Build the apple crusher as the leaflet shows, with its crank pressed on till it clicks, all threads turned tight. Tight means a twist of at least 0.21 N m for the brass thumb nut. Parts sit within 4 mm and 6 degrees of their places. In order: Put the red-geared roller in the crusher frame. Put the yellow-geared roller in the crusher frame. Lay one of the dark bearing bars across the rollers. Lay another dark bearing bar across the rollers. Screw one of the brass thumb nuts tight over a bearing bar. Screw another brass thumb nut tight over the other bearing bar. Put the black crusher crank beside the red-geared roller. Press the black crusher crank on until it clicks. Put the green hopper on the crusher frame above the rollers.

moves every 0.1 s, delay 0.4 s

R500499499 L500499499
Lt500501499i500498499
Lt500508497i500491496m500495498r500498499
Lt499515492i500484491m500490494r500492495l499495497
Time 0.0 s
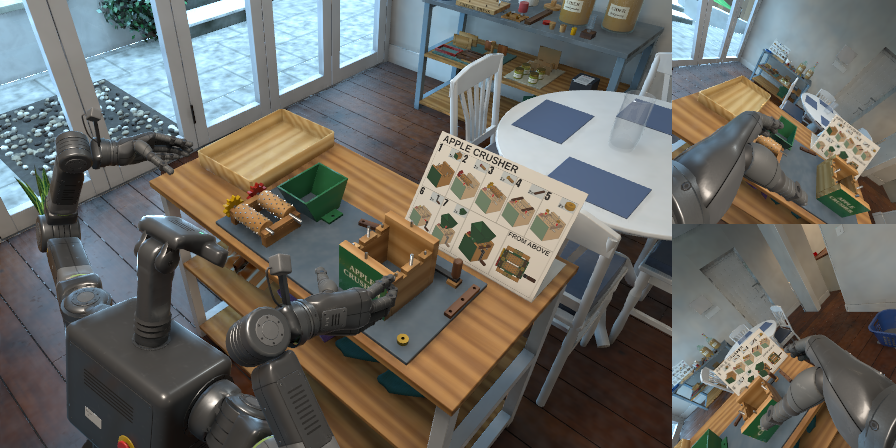C541 R508663406517534592598502481096t515488623i521606624m504606625r487607622l472604602e505696315 L407676517592536484485495401096t515512623i521394624m504394625r487393622l472396602e322727508

Lt501520487i500479485m500481487r500485490l499489492
Lt501517487i500483488m500481486r500483488l498482484
Lt500509492i500490490m500487490l499487487
Li500495494m500494494r500492494
Lt499502497r500494495l499495495
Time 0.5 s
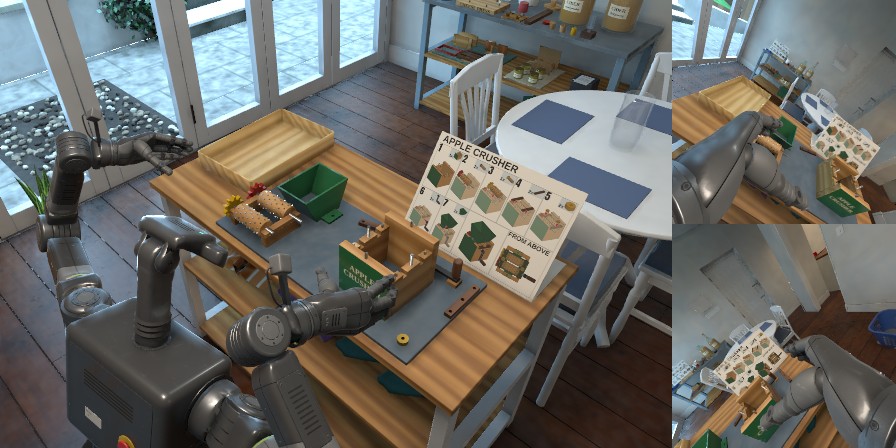C541 R508663406517534592598502481096t515488623i521606624m504606625r487607622l472604602e505696315 L407676517592536484485495401096t515523618i521385620m504387621r487388619l471393601e322727508

Lt500501498m500499499l500498497
Ll500499499
Ri501500500r500489501l500498501
Ri502500500m501500500r500458494l502476507
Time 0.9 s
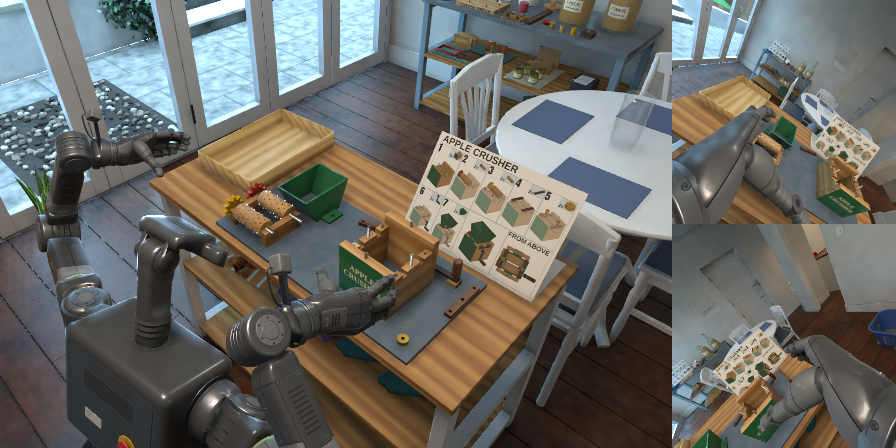C541 R508663406517534592598502481096t515488623i521606624m504606625r487607622l472604602e505696315 L407676517592536484485495401096t515535608i521371608m504371609r487373607l470378587e322727508

Ri502500500m502500500r502437467l506446496 Ll500499500
Rm502500500r503449447l507439468
Rr502477457l505461455 Ll500499499
Rl501489465
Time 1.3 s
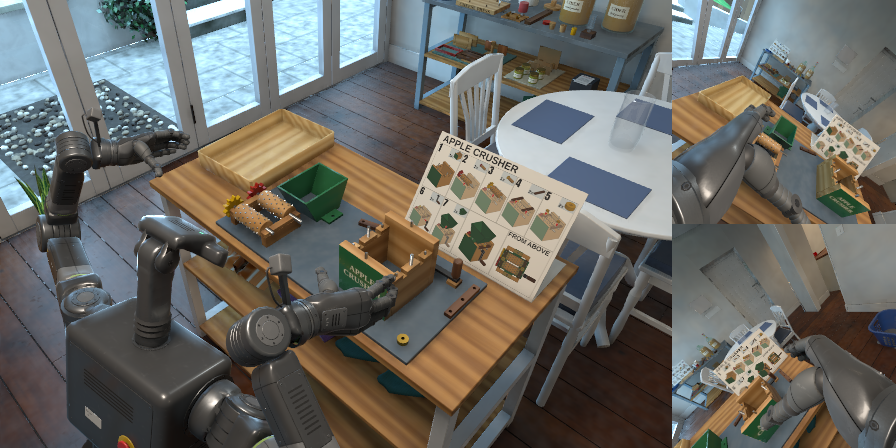C541 R508663406517534592598502481096t515488623i522605624m504606625r487599622l472602603e505696315 L407676517592536484485495401096t515536606i521370607m504370608r487369604l470376585e322727508

Rr500500496l500500486
Rr500500498l501500497
R499498499r500500498l501500498 L499497499
R498493498r500500498e497494496 L498492498e498494498
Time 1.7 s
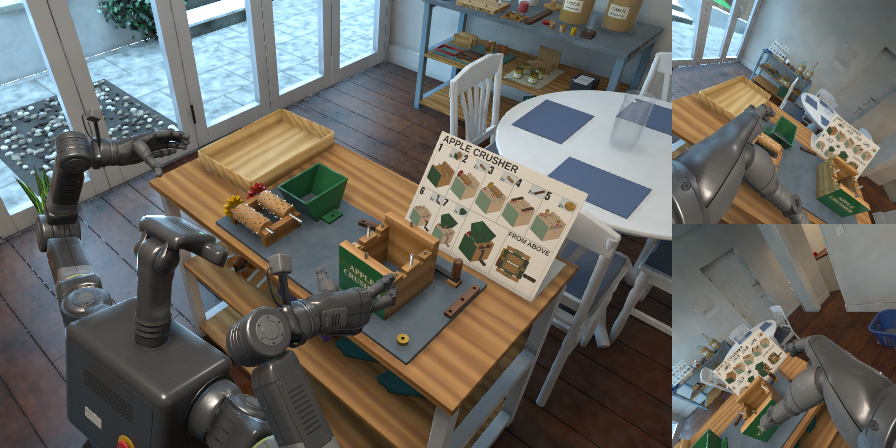C541 R508663406517534592598502481096t515488623i523606624m506606625r490540572l479537570e505696315 L407676517592536484485495401096t515536606i521370607m504370608r487369604l470376585e322727508

R498487497501500499500r500500498l500500498e494487493 L498486497501500499500e496488495
R498481496r500500498e493480490 L498480496e494482492
R498478496l500500499e493475490 L498477497e494477491
R498475497l500501499e491471490 L499474498e497474493
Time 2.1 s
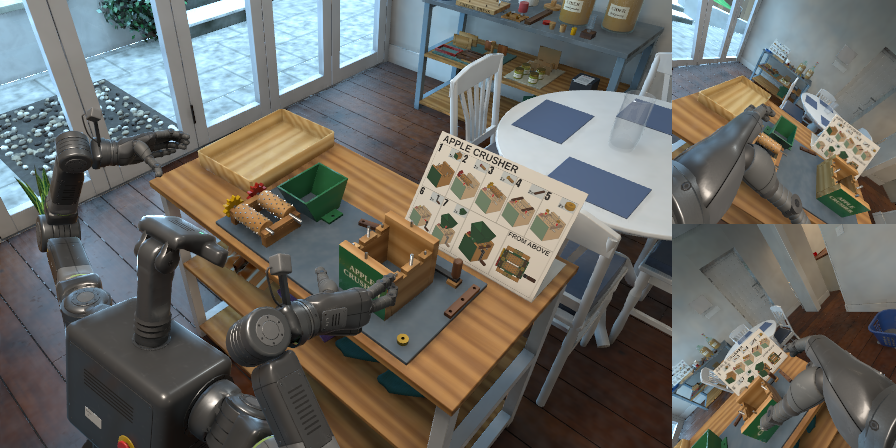C541 R508662406517534592598502481096t515488623i523606624m506606625r490539569l479538562e504695314 L407675517592536484485494401096t515536606i521370607m504370608r487369604l469375583e322726508

R499472499r500501499e490469490 L500472499e500473495
R500473500e490470491 L500474500e500475495
R500478500e493473492 L500478500e498478494
R500479500e494474492 L500479500e497478493
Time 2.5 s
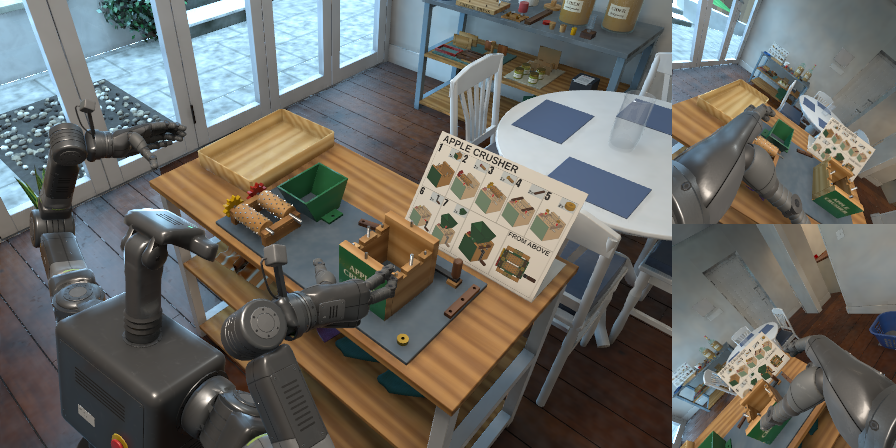C541 R507654405517533593598502481096t515488623i523606624m506606625r490539567l479538561e501685310 L406667516592535485485496401096t515536606i521370607m504370608r487369604l469375583e321717505

R500480500e495475492 L500480500e496479493
R501479500e494474493 L500479500e497478494
R501479500e494474493 L501479500e498479494
R501480500e495474493 L501479501e498479494
